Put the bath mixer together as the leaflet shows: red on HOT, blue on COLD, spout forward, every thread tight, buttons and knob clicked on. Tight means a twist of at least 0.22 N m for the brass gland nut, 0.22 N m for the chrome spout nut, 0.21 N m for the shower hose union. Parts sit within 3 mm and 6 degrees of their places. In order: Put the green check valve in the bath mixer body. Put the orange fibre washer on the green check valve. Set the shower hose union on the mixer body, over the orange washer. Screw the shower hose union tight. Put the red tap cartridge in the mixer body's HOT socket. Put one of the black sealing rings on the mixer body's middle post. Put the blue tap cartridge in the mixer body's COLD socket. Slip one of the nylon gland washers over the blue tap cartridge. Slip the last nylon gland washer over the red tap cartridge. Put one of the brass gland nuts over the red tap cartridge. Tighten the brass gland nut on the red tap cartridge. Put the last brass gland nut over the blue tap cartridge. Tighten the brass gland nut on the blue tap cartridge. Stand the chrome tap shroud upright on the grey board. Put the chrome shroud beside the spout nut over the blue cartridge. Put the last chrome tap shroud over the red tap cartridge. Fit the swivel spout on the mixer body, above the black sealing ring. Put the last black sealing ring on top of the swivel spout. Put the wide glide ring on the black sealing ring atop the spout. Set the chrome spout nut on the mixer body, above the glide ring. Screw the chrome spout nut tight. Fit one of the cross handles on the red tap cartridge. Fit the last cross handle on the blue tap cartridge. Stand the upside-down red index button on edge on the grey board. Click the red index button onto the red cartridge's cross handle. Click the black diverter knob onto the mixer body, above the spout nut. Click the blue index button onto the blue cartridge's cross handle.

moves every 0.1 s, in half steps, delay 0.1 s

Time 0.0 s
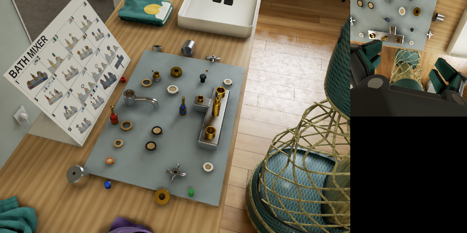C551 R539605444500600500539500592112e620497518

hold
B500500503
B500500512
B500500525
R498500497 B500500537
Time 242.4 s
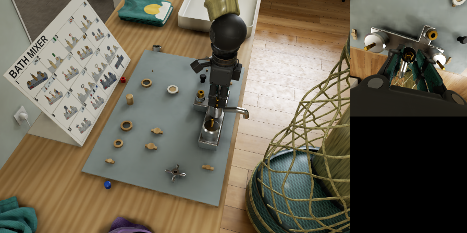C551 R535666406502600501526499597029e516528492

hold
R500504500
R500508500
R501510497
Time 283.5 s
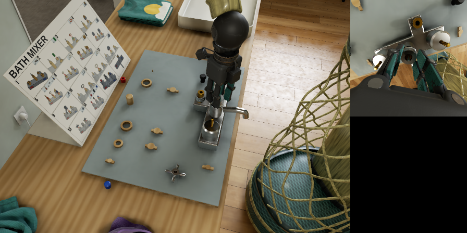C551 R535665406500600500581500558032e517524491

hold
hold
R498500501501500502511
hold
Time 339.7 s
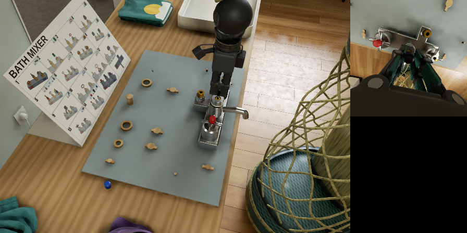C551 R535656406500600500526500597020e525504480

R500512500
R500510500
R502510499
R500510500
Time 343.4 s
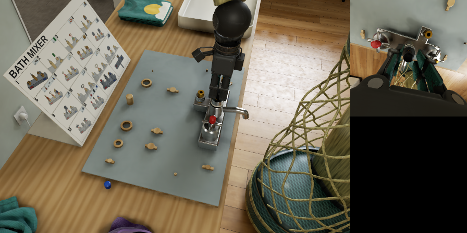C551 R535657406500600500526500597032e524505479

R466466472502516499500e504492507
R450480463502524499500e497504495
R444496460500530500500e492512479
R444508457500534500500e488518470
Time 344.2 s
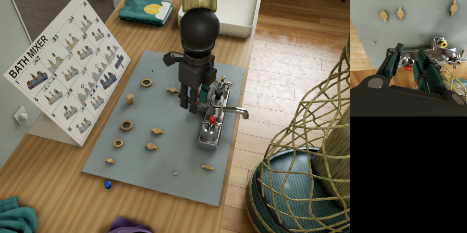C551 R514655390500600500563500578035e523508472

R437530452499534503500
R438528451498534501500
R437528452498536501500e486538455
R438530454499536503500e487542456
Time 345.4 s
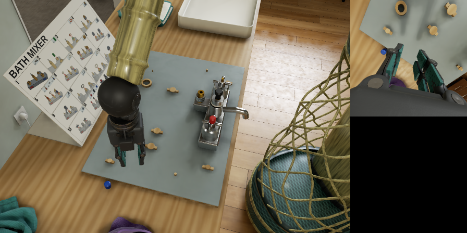C551 R472674359501600501600499508035e515538441

R444526457499536503500
R449526464498532501500
R454524465498528501500
R460524471499520503500
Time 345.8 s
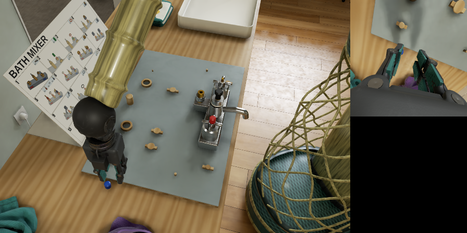C551 R460680350501600500598499482035e515551431

R469522477499512503500
R483514487
hold
hold
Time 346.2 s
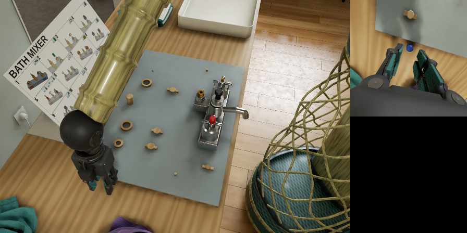C551 R455684346501600500597499474035e517560425

hold
R502512499
R502524499e500520496
R502528499e499526498
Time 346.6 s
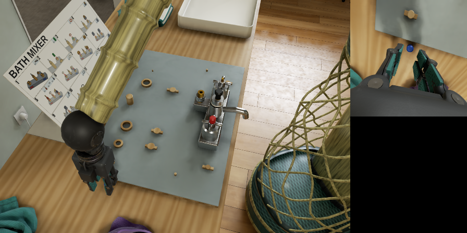C551 R455686346500600500597500474035e517561425

R500524500501500502500e499524498
R500522500e500516493
R502518499e500512493
R502512499
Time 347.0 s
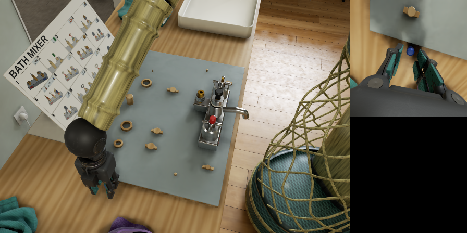C551 R455691346500600500597500474035e517566424

R500502500
hold
R500498500500500500465
hold
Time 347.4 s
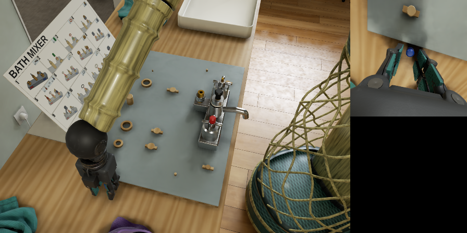C551 R455692346500600500597500474035e517567423

hold
hold
hold
hold
R502492499
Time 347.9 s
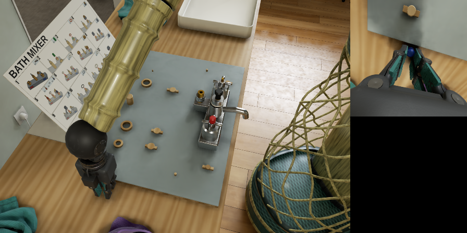C551 R455692346500600500597500474016e517567423

R502482499
R501468502500498500500
R507456507500496500500
R522440519500490500500
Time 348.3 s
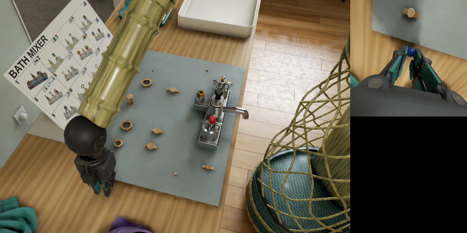C551 R455687346500600500597501476016e517563424

R539430535499486498500e491414553
R554434548501482497500e494410561
R565446558501480497500e497414563
R571458564501480497500e502418563
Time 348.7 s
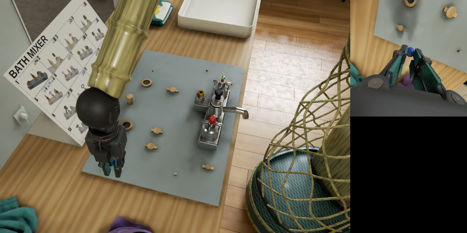C551 R465673354499600500599501487016e515545434

R574464564501482497500e506422562
R575464566502482499500e509428558
R576464568502482499500e512432556
R576464568501482497500e516432556
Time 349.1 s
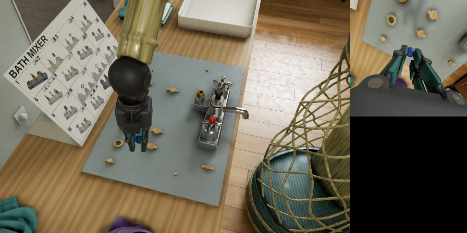C551 R481665369499600500600501501016e517527447

R575466566501482497500e518438555
R574466564502480499500e520442554
R575466566503480498500e521442553
R573464567502482496500e525444551
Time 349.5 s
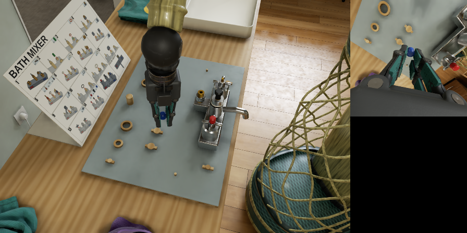C551 R497658383499600499599501515016e521512458

R575466566501482497500e528446551
R574466564502482499500e529450553
R575466566502482499500e530450552
R576472568502482499500e529454550
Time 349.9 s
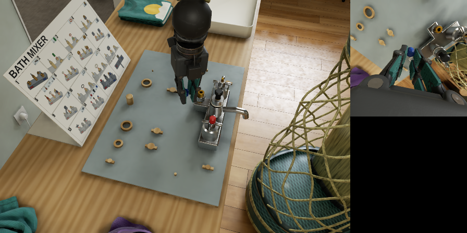C551 R513650398499600500596501529016e527499469

R576482568502480499500e528462544
R575502566502480499500e523472528
R574522564501482497500e514484508
R566544560502486499500e502496485
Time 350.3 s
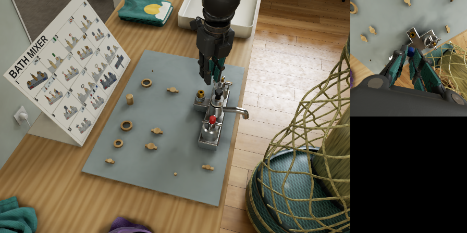C551 R530648413499600500591501542016e534490478

R558554551502488499500e490510469
R545550538502492499500e484520475
R529536527500494500500e479530508
R516520514e484526520
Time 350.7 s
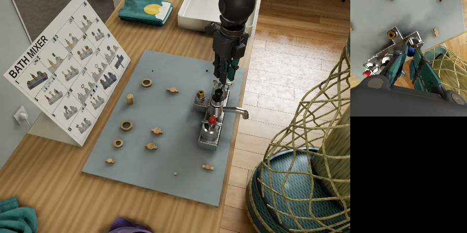C551 R541658423500600500587500549016e532492474

Re493510511
hold
hold
hold
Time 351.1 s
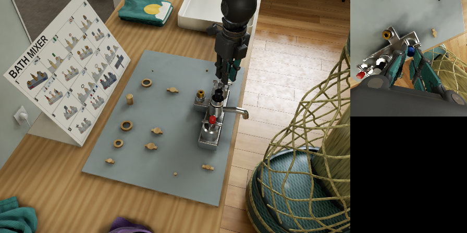C551 R542660424500600500587500550016e530495477

hold
R501502502e492514524
R503506498497500499500e480542565
R502510499e478552573
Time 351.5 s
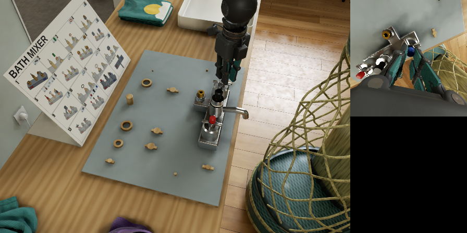C551 R542660424500600500587500550016e530496478

R499512503e483542551
R500510500e487532532
R502510499e488530526
R502512499e488532526
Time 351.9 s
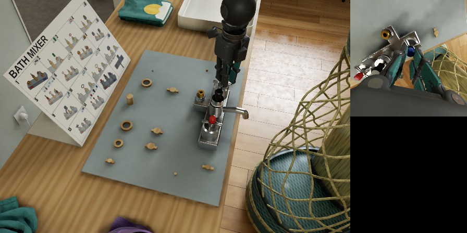C551 R542663424500600499586501550016e526505490

R501512502e490532525
R500512500e491530523
R500512500e491530523
R501516502e490534521
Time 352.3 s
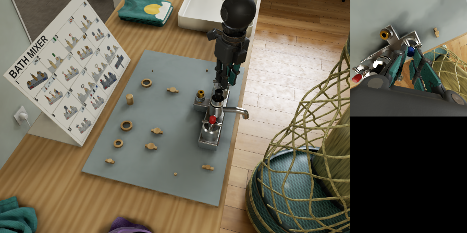C551 R542664424500600499587501550016e523511495

R501522502e490536521
R498500501500500500500e500500500
R500498500499500498500
R500496500
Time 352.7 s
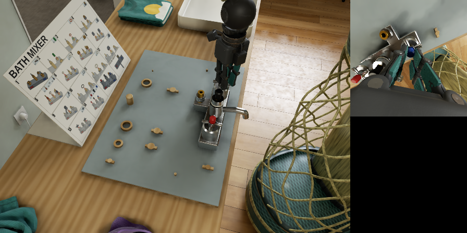C551 R542665424500600499587501550016e523514498

hold
hold
hold
hold
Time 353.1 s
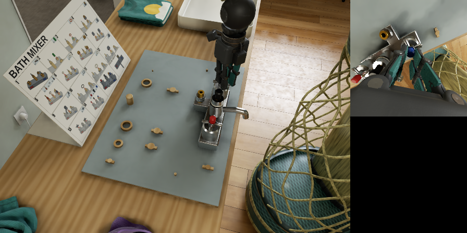C551 R542665424500600499587501550016e523514498

R501494502
R501492502
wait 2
R502498499500500500500
hold
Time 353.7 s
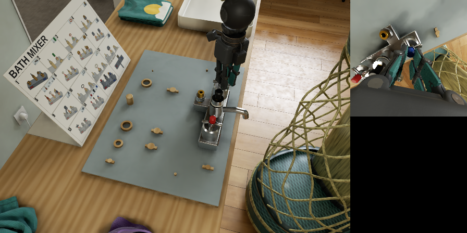C551 R542665424500600498587501550016e523514498

hold
hold
R500500500
hold
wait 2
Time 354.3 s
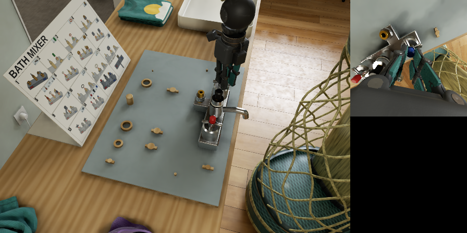C551 R542665424500600499587501550016e523514498

R500498500500500500510
R500496500
R501492502
hold
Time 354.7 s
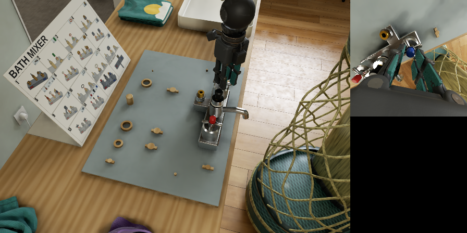C551 R542664424500600499587501550026e523513498

hold
hold
R501484497
R500468500500500500540
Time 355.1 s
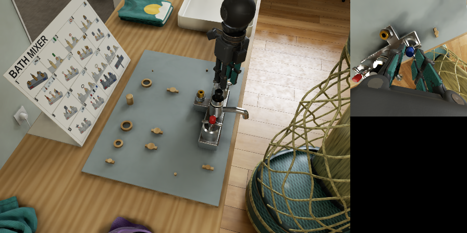C551 R542663424500600499587500550026e523513498

R496460512500500500540
R489458528500500500540
R481448541500500500540e542462566
R477438550500500500524e553460580
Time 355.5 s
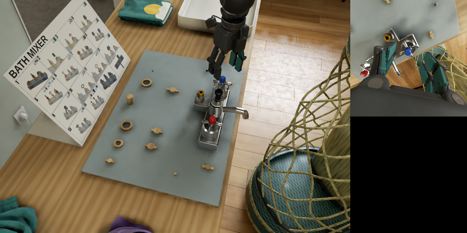C551 R540654428500600498586501550072e528506504

R475434554e560462587
R475432554e566470589
R476436555e566478586
R475446554e559486579
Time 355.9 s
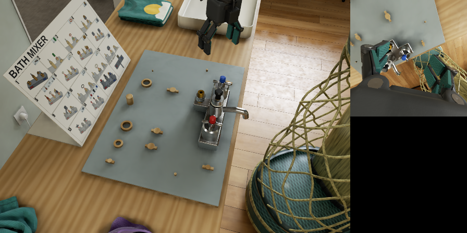C551 R535640440500600498586501550090e541498524

R479466546e544496558
R484486534e525502536
R489496516e510502515
hold
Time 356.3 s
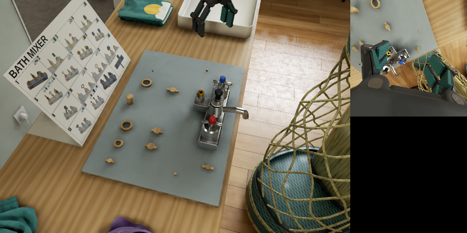C551 R531634449500600498586501550090e551497538

hold
R502500499
hold
hold
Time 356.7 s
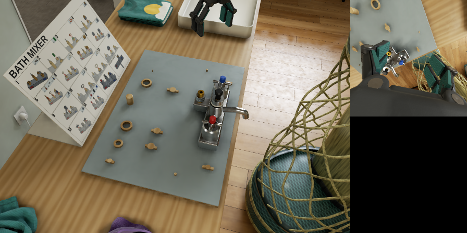C551 R530634449500600498586501550090e552497538

hold
hold
hold
hold
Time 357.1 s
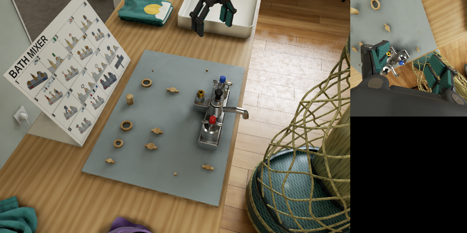C551 R530634449500600498586501550090e552497538

hold
hold
hold
hold
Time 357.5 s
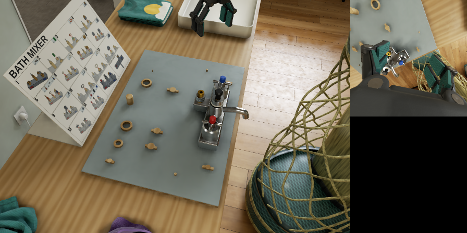C551 R530634449500600498586501550090e552497538

done
